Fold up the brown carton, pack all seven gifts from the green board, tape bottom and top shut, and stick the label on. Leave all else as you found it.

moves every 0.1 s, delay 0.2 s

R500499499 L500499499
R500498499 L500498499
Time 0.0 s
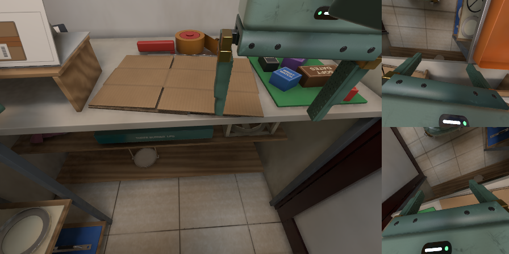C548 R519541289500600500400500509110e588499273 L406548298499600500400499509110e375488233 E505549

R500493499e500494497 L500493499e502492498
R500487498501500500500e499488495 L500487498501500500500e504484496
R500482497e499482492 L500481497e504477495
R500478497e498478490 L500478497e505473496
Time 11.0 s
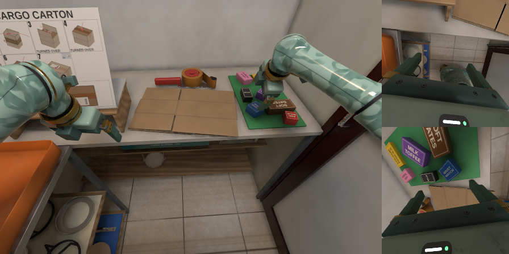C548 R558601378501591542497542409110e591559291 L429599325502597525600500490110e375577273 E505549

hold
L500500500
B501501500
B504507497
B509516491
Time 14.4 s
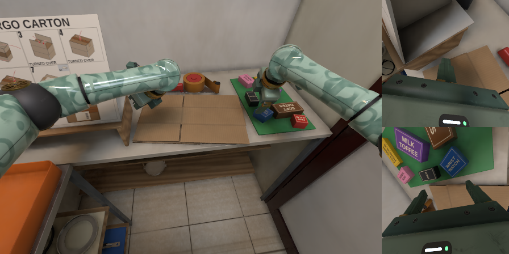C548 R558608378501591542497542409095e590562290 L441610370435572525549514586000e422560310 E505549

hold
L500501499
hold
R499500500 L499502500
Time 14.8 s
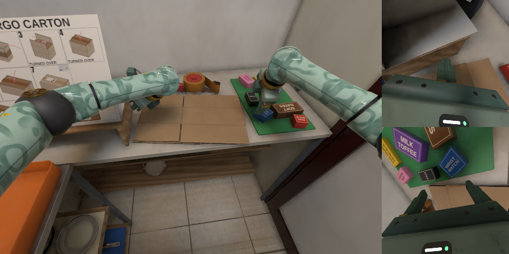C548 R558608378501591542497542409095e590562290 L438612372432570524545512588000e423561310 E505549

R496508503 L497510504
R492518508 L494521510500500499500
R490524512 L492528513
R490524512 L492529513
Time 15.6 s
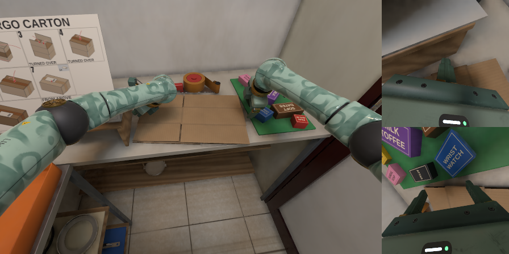C548 R554620383501591542497542409095e581566293 L435626377433570524545512588000e430567309 E505549

R500506499
L500508500
hold
hold
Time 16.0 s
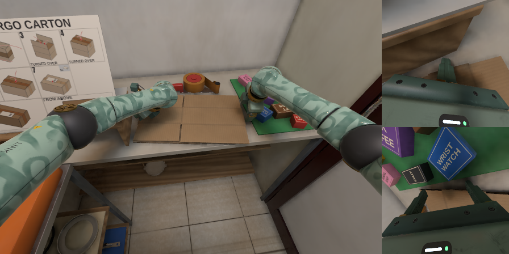C548 R553624384501590543497543410094e579569294 L435630379433569525545512589000e433569309 E505549

R495501501 L502505500
R492499501 L504503500499501497500
R489496501 L506502500499500495500
R492493501 L507501500498500492500
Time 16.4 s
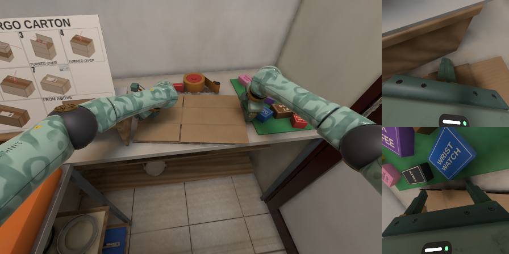C548 R552624384502591542497542409095e578569294 L435629378433570525545512588000e432569309 E505549

R493489501 L510501499498500489500
R495487501 L514501499498501488500
R500483500 L520500499498502488500
R505480499 L526500499499503487500
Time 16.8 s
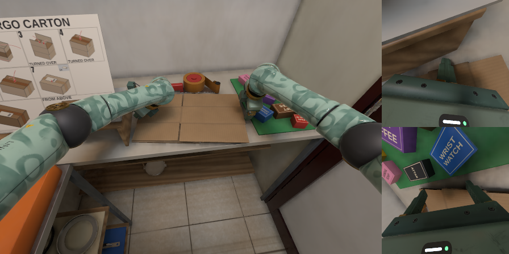C548 R552621384503591542499542409095e579567294 L436630378440577522545509589000e429568309 E505549

R507474500 L532499498501505485500
R507469500 L536498498504506483500
R504464499 L539497497506507480500
R500461499 L543496497507507477500
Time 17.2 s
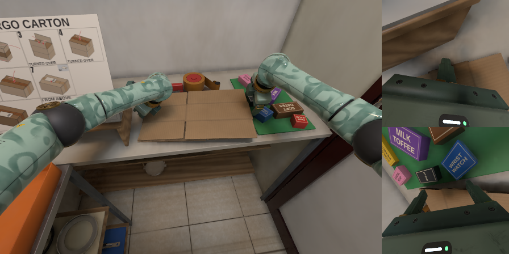C548 R559612383504591542500542409095e584563293 L443630378454585526550501587000e425568308 E505549

R494462500 L545496497508506473500e476502495
R488465501500501505500 L546495497509502470500e477504493
R489473500500499503500 L539497497507496470500
R488480500500497501500 L537497498506492471500
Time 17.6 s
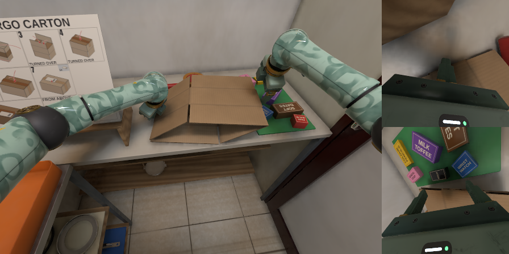C548 R561597383504591542500542409094e586558293 L455630378480591536552479583000e418568307 E505549

R489485500500493498500 L528498499505488473500
R487485499501488496500 L524497498505486474500
R485489498501483493500e497493503 L519496498505484475500
R485492497500479490500e496493502 L516496499505483476500
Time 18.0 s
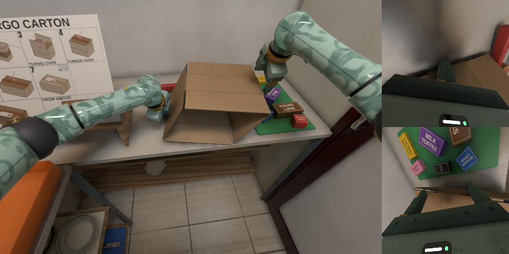C548 R556589383501591542512542410095e584553295 L469630377513589544522454586000e410574302 E505549

R485494496500476489500 L513497499505484478500
R484495495499476489500 L512497499505486480500
R484495494499475489500 L512497499504488483500
R484495494500475489500 L512498499502490486500
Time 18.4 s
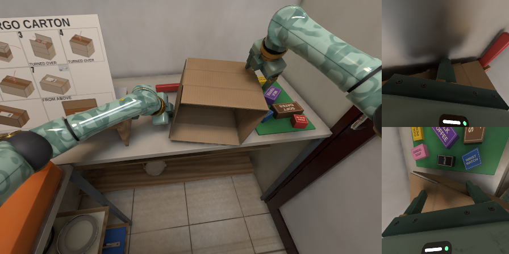C548 R550586382501591542546537419095e583551296 L475629377528579555487446583000e406580298 E505549

R484496493500476489500 L511499499501492489500
R484498493499478490500 L510499499501493490500
R483502495499483493500 L506499499501494491500
R483506496500489495500 L501499499501495492500
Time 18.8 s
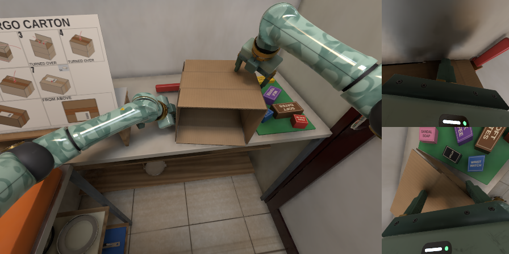C548 R544585380501590543574528438095e582551296 L479628377534572560469448580000e406584295 E505549

R489505498 L493499500
R496505498 L488500500500498499500
L490500501
L495500500
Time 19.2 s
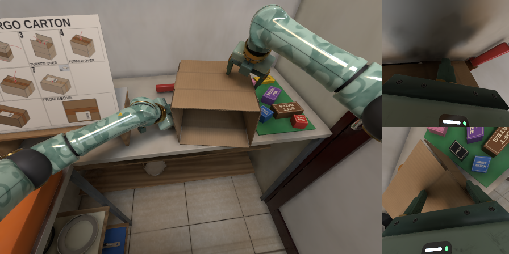C548 R539586379501590543583523450096e579551297 L477628377537568563459451577000e404586293 E505549

hold
R501504499
L500498498
L498486486499501500500
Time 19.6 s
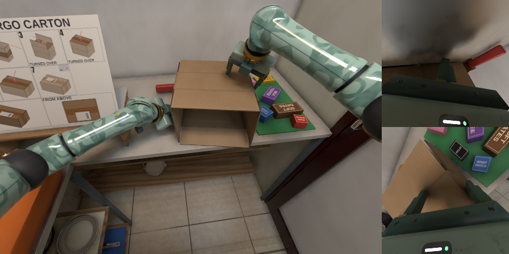C548 R539586379501590544583524450096e579551297 L476628377536568563459451577000e404586292 E505549

L495473472498501500500
L495471459493504501500
L496475451488506501500
L496479445483509501500
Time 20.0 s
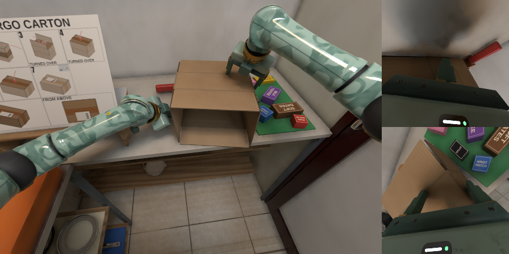C548 R539586379500590544583524450096e580551297 L474620366537571560461454580000e396583290 E505549

R500504499499499499500 L496482441480510501500
R489506501498496497500 L496482440480510501500
R477508503498491495500 L496482440480510501500
R469510505498488493500 L495482440479511501500
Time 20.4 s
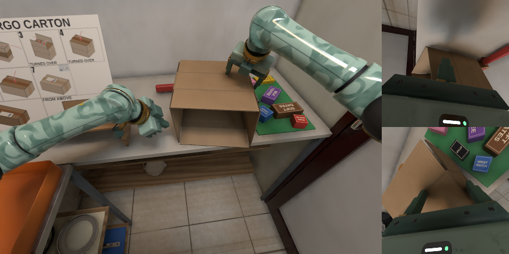C548 R537586379500590544584523452096e578551298 L472611343542584535471475593000e387575289 E505549

R467513505499487492500 L495482443480510501500
R468515505499488493500 L498488463486507501500
R470517504499490494500 L500495485
R471519504499493495500
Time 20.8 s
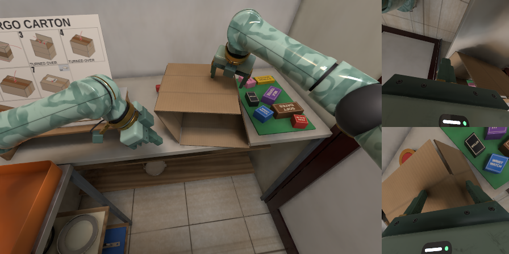C548 R523589381500590543593515467095e566552301 L471605322544589509483498599000e382567288 E505549

R478516502500496497500 L500500499
R502499499500501500500
R527480497500506503500
R543473496500511505500
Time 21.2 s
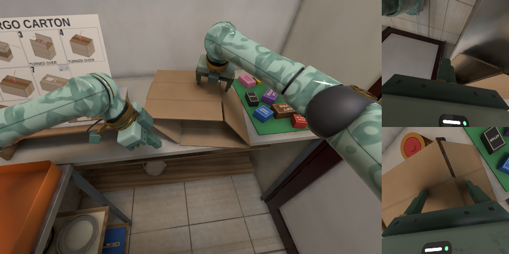C548 R515594382501591542596512473095e558553301 L471605321544590507484500599000e382567288 E505549

R547476496500513505500e539490495
R550480497500513506500
R551481496500513506500
R547478488500511505500
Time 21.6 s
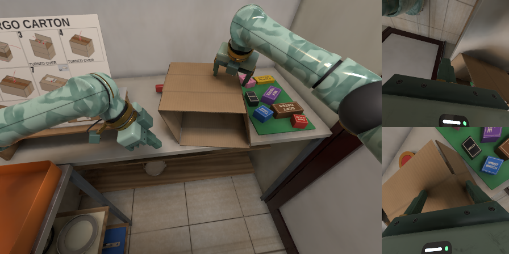C548 R534584381501590543589519459095e574549299 L471604321544590507484500599000e382567288 E505549

R539475479500506503500
R536476471499503501500
R533482468499501500500
R522490477
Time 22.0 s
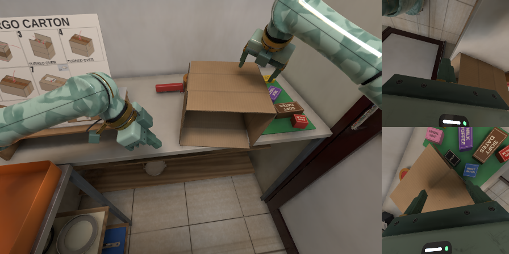C548 R551575373501590543583523449095e590547293 L471604321544590507484500599000e382567288 E505549

hold
hold
R499500500
hold
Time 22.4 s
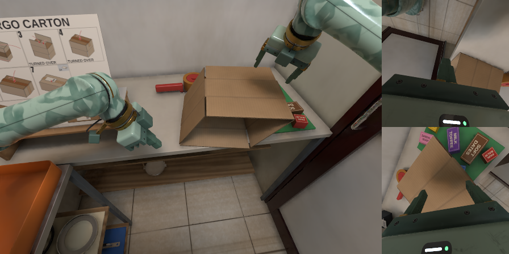C548 R557572367501591542583523449095e597546289 L471604321544590507484500599000e382567288 E505549

hold
hold
hold
R500497499 L500498500e499494500
R500492499e499493498 L500493499e499488499
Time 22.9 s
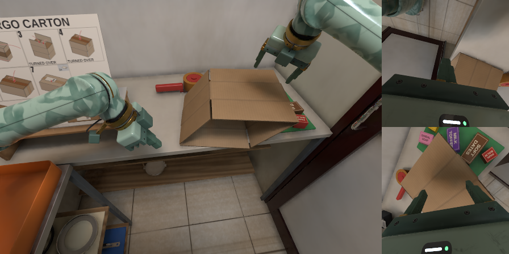C548 R557572367501591542583523449095e597546289 L471604321544590507484500599000e382567288 E505549

R500485499501500500500e498487497 L500486499501500500500e500483498
R500479499e497481496 L500479499e500478497
R500474498e495477496 L500475499e501474497
R500472499e494475497 L500472499e501472497
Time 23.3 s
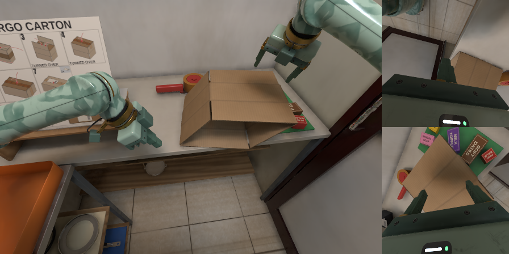C548 R557571368501590543583523449095e596544289 L471604322544590507484499599000e382563289 E505549

R499475499e494476497 L500475499e501474497
R500478499e495478497 L500478500e501476497
R500479499e495480497 L500479500e501478497
R500478500e495480497 L500478500e501478497
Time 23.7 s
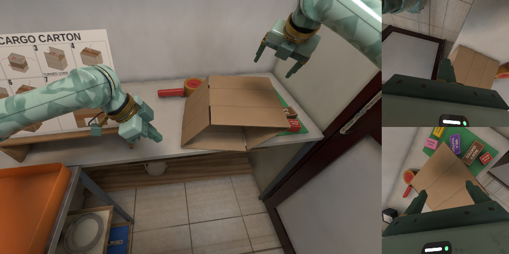C548 R557570372501590543583523449095e595544291 L471602326544590508484499599000e382562291 E505549

R500480500e495480497 L500480499e501479497
R500480500e496480497 L500480499e501479497
R500481499e496481497 L500481500e501479497
R500480499e496480498 L500479500e501478497
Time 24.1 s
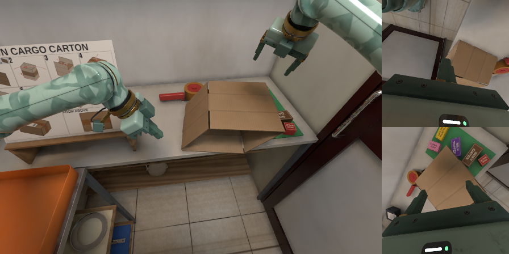C548 R558570375501590543583523449095e593544293 L471602329544590507484499599000e383561293 E505549

R500480500e495480498 L500479499e501478497
R500480500e495480498 L500480499e501479497
R500479499e495480498 L500480500e501478497
R500479499500500500500e495480498 L500479500e501477498
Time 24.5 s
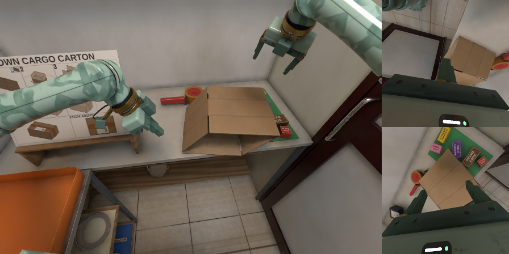C548 R558570377501590543583523449095e591544295 L472603331544590507484499599000e384561294 E505549

R500483500e495482498 L500482499e501479497
R500490500e496488499 L500489499e501485498
Re498495500
L500499500499500500500
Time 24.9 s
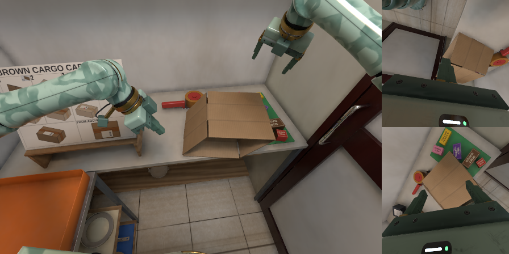C548 R558572379501590543583523449095e590546296 L472604333544590507484499599000e385562295 E505549

R500499500500500500500
hold
hold
R515509481496513499491
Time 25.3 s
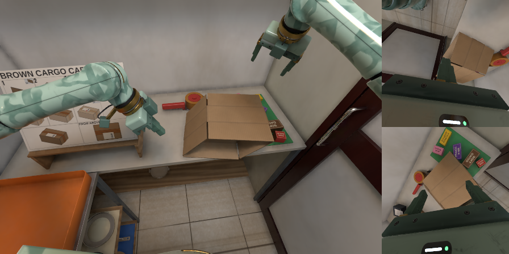C548 R558573380501591542583523449095e589547296 L472605334544590507484500599000e385562295 E505549

R530520462491527499483
R538526452489533499500
R537526451489533499491
R536526450489534498500
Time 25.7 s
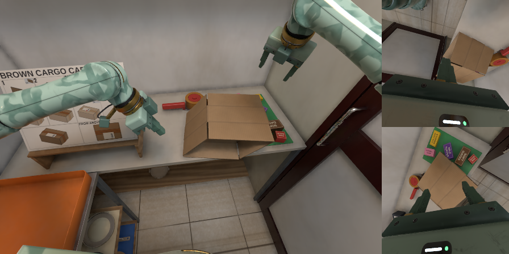C548 R566578370511594534569518429078e598548291 L472605334544590507484500599000e385562295 E505549

R535525450489534498491
R535525450489534497500
R536525450490533495500
R536525451492533492500
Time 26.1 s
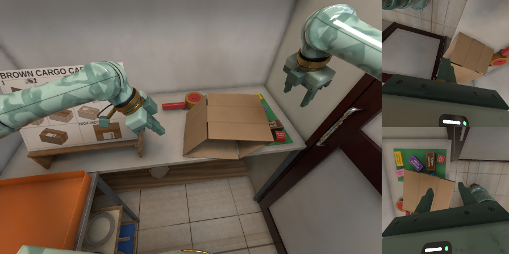C548 R580590350524597511528504404060e608546283 L472605334544590507484500599000e385562295 E505549

R535525450493533490500
R535524451494532488500
R536524450494532486500
R535524450494532484500 L500500500
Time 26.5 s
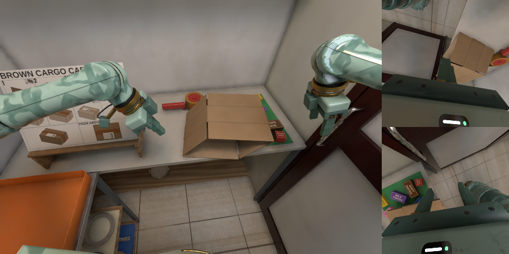C548 R594600330534593487481493402060e615545275 L472605334544590507484500599000e385562295 E505549

R534523450495532484500
R533522451495531484500
R531521453495529485500
R520514469497519490500
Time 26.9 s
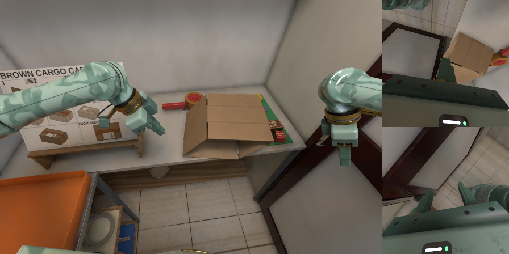C548 R609610310541583463439495421060e620544269 L472605334544590507484500599000e385562295 E505549

R508505488
hold
hold
hold
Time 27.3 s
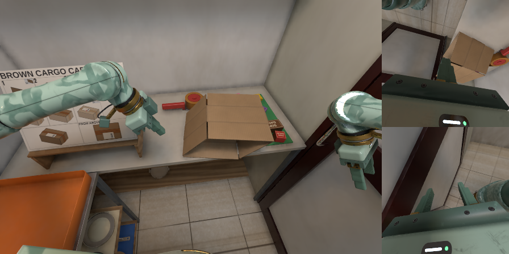C548 R615616299541577450422500437060e621545267 L472605334544590507484500599000e385562296 E505549

hold
B501500501
B502499506
B505498512
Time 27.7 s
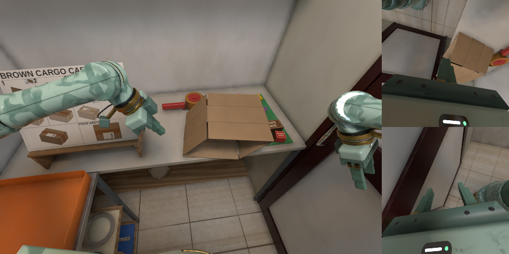C548 R615615299541577450422500437060e621545267 L472605334544590507484500599000e385562296 E505549

B508498519
B512498525
B514497531
B517496537
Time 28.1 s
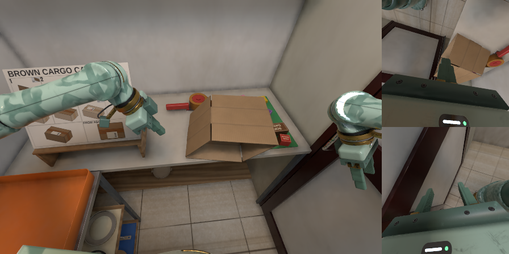C548 R615615300541577451423500437060e621545265 L472605334544590507484500599000e385562296 E505549

B519495543
B521495548
B523495552
B525494556
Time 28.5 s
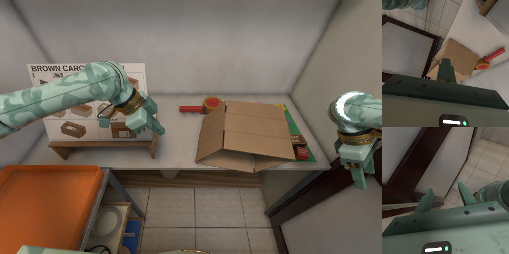C548 R615615299541577450423500437060e621545267 L472605334544590507484500599000e385562296 E505549

B527494559
B528494562
B529494565
B530494566
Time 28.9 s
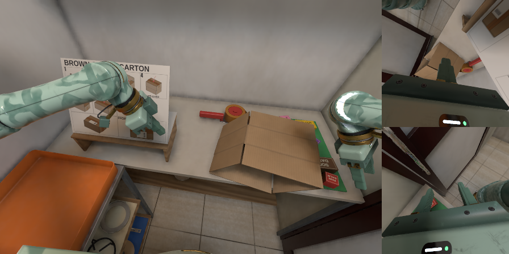C548 R615615300541577450423500437060e622545262 L472605334544590507484500599000e386562297 E505549

B531494568
B531493568
B530493568
B530494567
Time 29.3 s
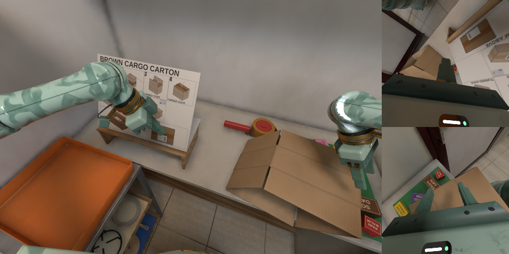C548 R615615299541577450423500437060e621545266 L472605334544590507484500599000e385562295 E505549

B530494566
B528494563
B527494561
B526494558
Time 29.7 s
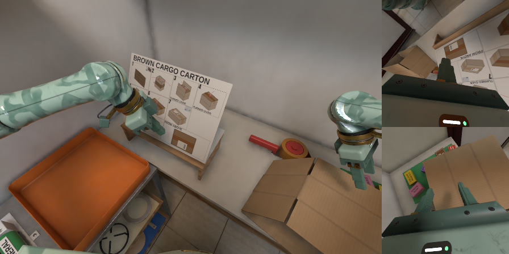C548 R615615299541577450422500437060e621545266 L472605334544590507484500599000e385562295 E505549

B524494554
B522495550
B520496545
B518496539
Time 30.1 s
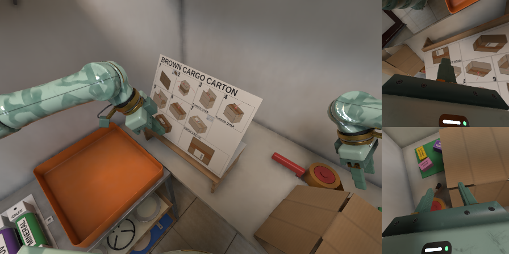C548 R615615299541577450422500437060e621545266 L472605334544590507484500599000e385562295 E505549

B516496534
B513497528
B510498522
B507498516
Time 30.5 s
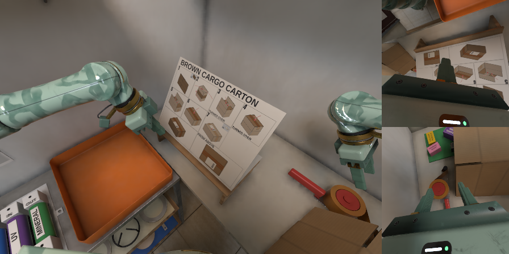C548 R615615299541577450423500437060e621545266 L472605334544590507484500599000e385562295 E505549

B504499509
hold
hold
R499516504
